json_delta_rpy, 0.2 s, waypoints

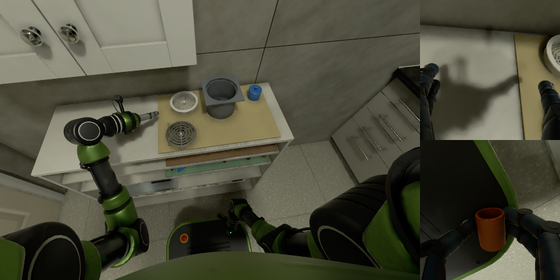R 187 -138 285, 2 -2 -100, 88 -47 3, 30, tips 0 -23 144, 12 24 146, -12 24 146. L 566 221 879, 74 0 -67, 0 -100 0, 126, tips 0 75 145, 12 -74 147, -12 -74 147. Camera 99 -8 1423, 51 -7 -86, -13 -99 0

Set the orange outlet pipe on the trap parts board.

{"right": {"position": {"x": 0.3, "y": 0.1, "z": 15.7}, "grip": 0.12, "thumb": {"thumb_x": 0.0, "thumb_y": 11.7, "thumb_z": -3.7}, "index": {"index_x": 0.0, "index_y": -10.8, "index_z": -2.9}, "middle": {"middle_x": 0.0, "middle_y": -9.3, "middle_z": -2.4}}, "left": {"position": {"x": 0.1, "y": 0.0, "z": -0.5}, "rotation": {"roll": 0.0, "pitch": -0.1, "yaw": 0.0}}}
